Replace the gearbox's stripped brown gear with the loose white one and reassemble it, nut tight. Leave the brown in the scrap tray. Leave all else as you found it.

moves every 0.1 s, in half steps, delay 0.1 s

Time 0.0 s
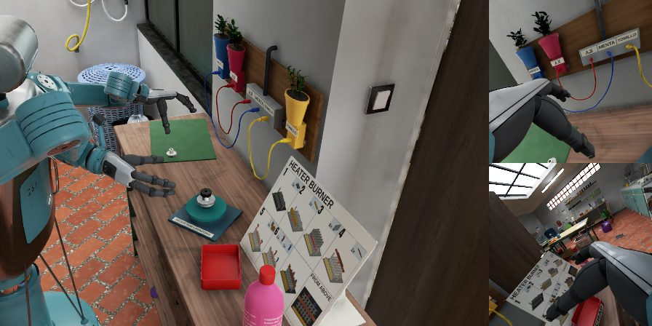C532 R461640459590524536536502407096t515488623i521606624m504606625e424587415 L456657560549587495440530426096t515512623i521394624m504394625e391659602

hold
R500494500 L500496500
R498484500e502498490 L498484500e497488497
R496468499e502492484 L498468500e494480492
R496456499500500498500e498480485 L498454500500500498500e491476485
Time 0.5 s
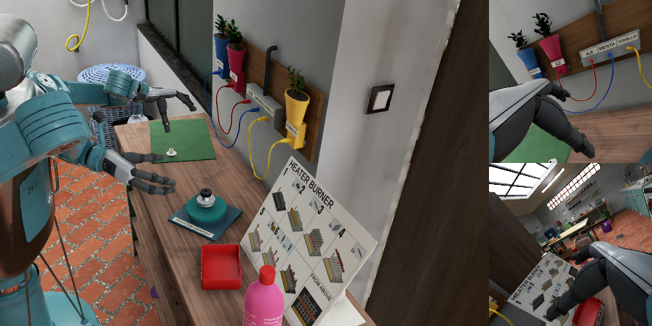C532 R461637459590524536536502407096t515488623i521606624m504606625e424587414 L456655560549587495440530426096t515512623i521394624m504394625e392658602

R498448500e492470483 L498448500e497478481
R500446502e488466483 L500446500e500478477
R500452500e489468487 L500452500e497476481
R500458500e490468489 L500458500e492476483
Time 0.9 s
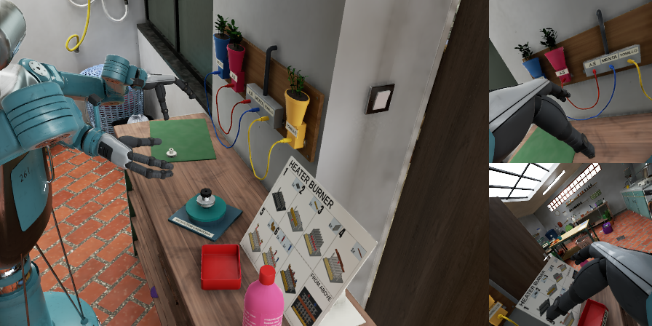C532 R461626459590524536536502407096t515488623i521606624m504606625e422581410 L456644560550587495440530426096t515512623i521394624m504394625e391653598

R500456500e490466489 L500456500e494474482
R500456500e490466491 L500456500e494474482
R500458500e492468492 L500458500e492474482
R502458500e492468492 L500460500e492474482
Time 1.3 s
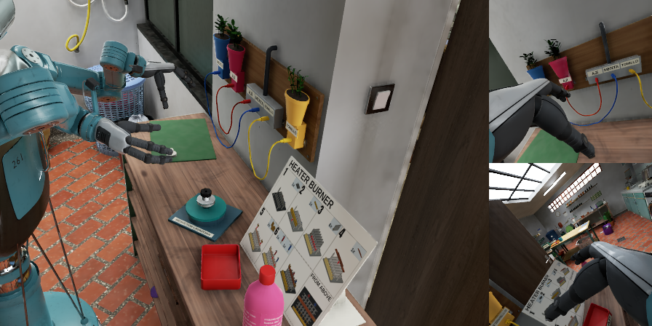C532 R461617459590524535536502407096t515488623i521606624m504606625e420574408 L456634560550587495440530426096t515512623i521394624m504394625e390647594

R502458500e492468492 L500458500e494474482
R502462500e494470492 L500462500e495476480
R502464500e496474493 L502464500e495480478
R502468500e498478491 L502468500e494484474
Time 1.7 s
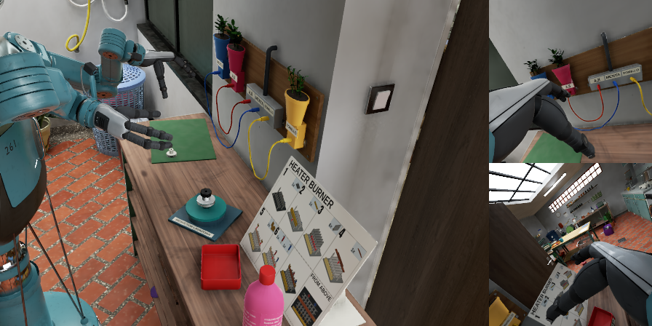C532 R461609459590524535536502407096t515488623i521606624m504606625e419567406 L456626560550587495440530426096t515512623i521394624m504394625e388642590

R502476500e500484494 L502474500500500500500e489490470
R500488498500500502500e503498495 L502488500e493504471
R500498500 Le499508481
R502502500
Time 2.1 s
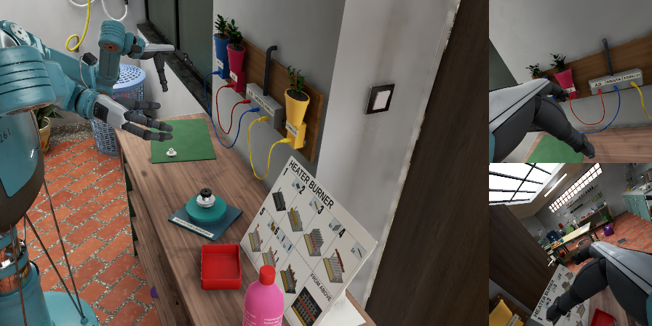C532 R461605459590525535536502407096t515488623i521606624m504606625e419564405 L456622560549587495440530426096t515512623i521394624m504394625e387640584

L502498500500500500500
hold
R498498500 L498498500
B500498500
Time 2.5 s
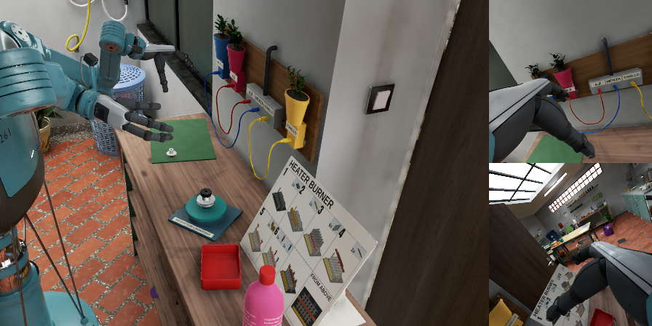C532 R461605459590525535536502407096t515488623i521606624m504606625e419565405 L456622560549587495440530426096t515512623i521394624m504394625e387641584

B502491500
B505479500
B508466501
B511455501
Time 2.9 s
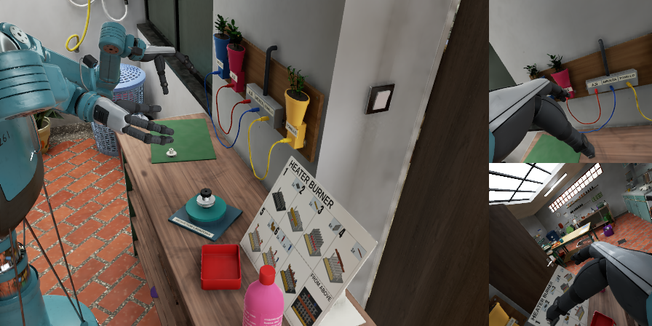C532 R463605454590525535536502407096t515488623i521606624m504606625e420565401 L458622555549587495440530426096t515512623i521394624m504394625e388641580

B513448501
B514443501
B514440501
B514439501
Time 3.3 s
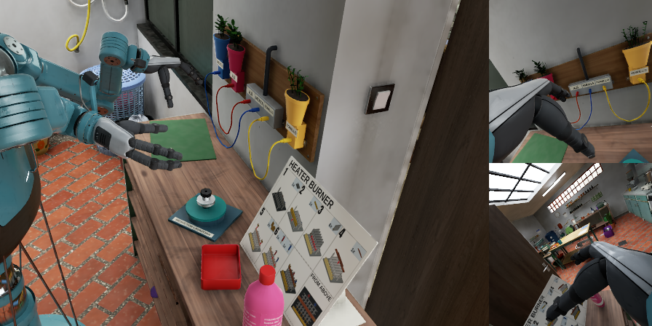C532 R470605431590525536536502407096t515488623i521606624m504606625e427565379 L465622532549587495440530425096t515512623i521394624m504394625e394641558

B514442502
B513449502
B511457501
B508466500
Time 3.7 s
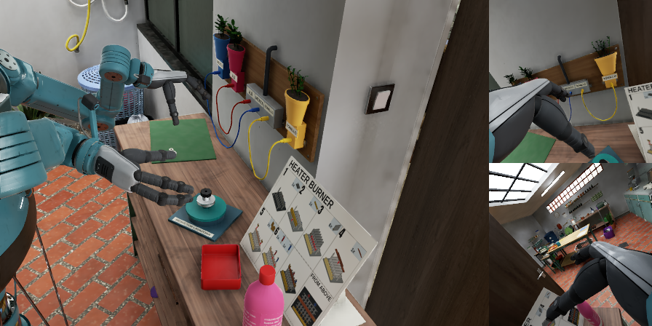C532 R478605407590525536537502407096t515488623i521606624m504606625e435565354 L472622507549587496441530425096t515512623i521394624m504394625e402641533

B505478500
B502490500
hold
hold
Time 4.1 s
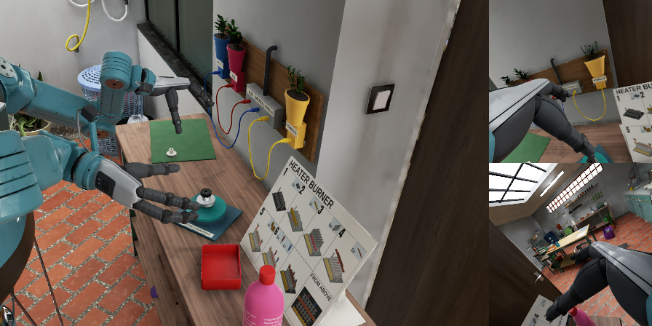C532 R480605398590525536537502407096t515488623i521606624m504606625e438565344 L474622499549587496441530425096t515512623i521394624m504394625e405641522

hold
hold
hold
hold
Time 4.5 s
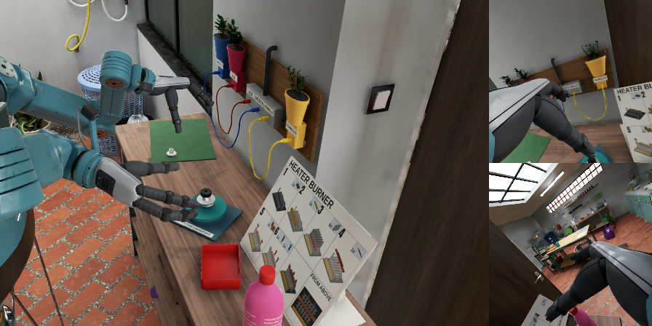C532 R480605399590525536537502407096t515488623i521606624m504606625e438565344 L474622500549587496441530425096t515512623i521394624m504394625e405641523

hold
L501502498502502501500
L502508499503508505500e497506497
L505520497506516510500e491516494
L509532496509524513500e484524490
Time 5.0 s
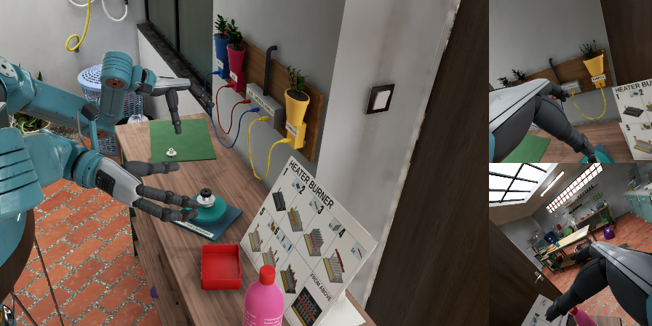C532 R480605399590525536537502407096t515488623i521606624m504606625e438565344 L474623500547588495437530428096t515512623i521394624m504394625e404641523

L510544494514534516500e477530486
L509552496516540517500e470536482
L509558498519546515500e464542480
L507566504522548512500e458544479
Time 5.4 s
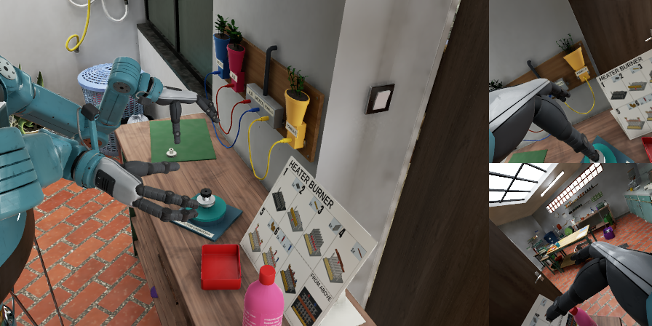C532 R480605399590525536537502407096t515488623i521606624m504606625e438565344 L476633499535593494418528449096t515512623i521394624m504394625e400647520

L504570509522550510500e450546477
L500572516521548506500e447544474
L496572524523544500500e443540473
L492570529522540495500e443536475
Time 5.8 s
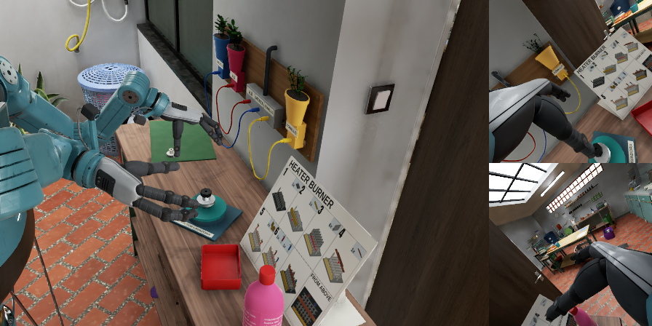C532 R480605399590525536537502407096t515488623i521606624m504606625e438565344 L476648501528596498405528485096t515512623i521394624m504394625e390656515

L491564535522534495500e444530477
L488560536520526493500e450524479
L487552536519520492500e454520480
L486542531516514494500e461516484
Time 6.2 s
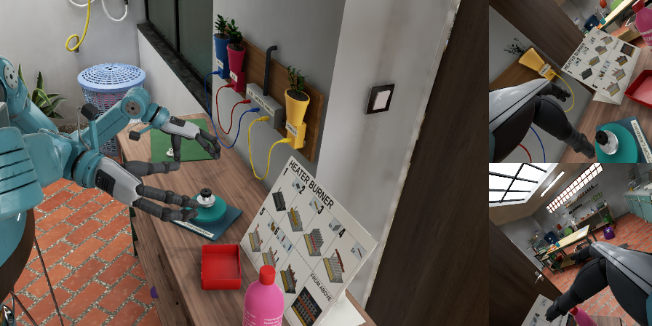C532 R480605399590525536537502407096t515488623i521606624m504606625e438565344 L474661508532594505406532512096t515512623i521394624m504394625e379663510

L488528524512510495500e472510489
L492518514509506496500e483506494
L497508505504502499500
L499502502
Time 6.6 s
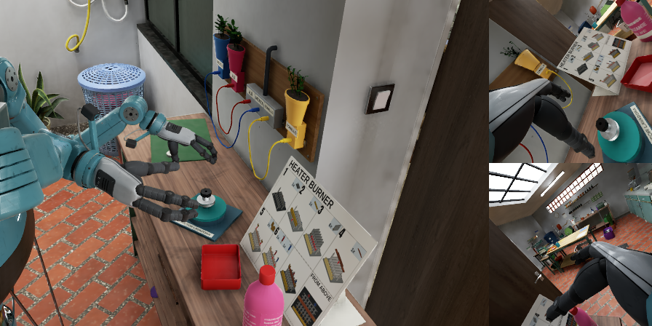C532 R480605399590525536537502407096t515488623i521606624m504606625e438565344 L472666513536593510408534520096t515512623i521394624m504394625e372665507

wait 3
Li499500500m500513500
Li496500500m500539491
Li495500500m501556468
Li496500500m502545454
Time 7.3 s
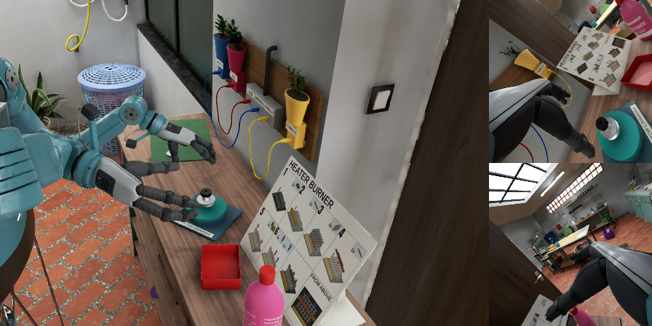C532 R480605399590525536537502407096t515488623i521606624m504606625e438565344 L472667513536593510408533520094t515512623i520394624m504412624e372665507

Lm502521461
hold
hold
hold
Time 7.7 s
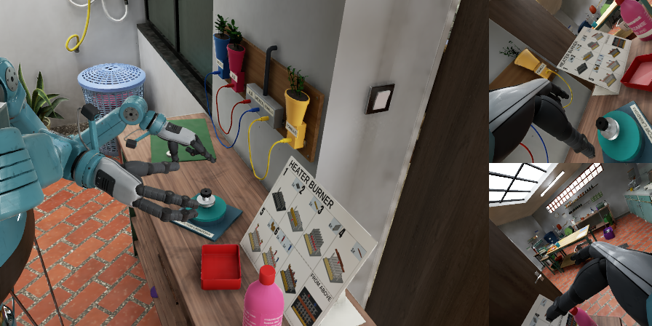C532 R480605399590525536537502407096t515488623i521606624m504606625e438565344 L472666513536593510408533520072t515512623i516395624m506456576e372665507

L502502501499504502500t500496501i499509501
L506506500501508504500t500490501i499515501
L510510501502516509500t500488501i500515501
L514514502501524513500t500487500i500513500
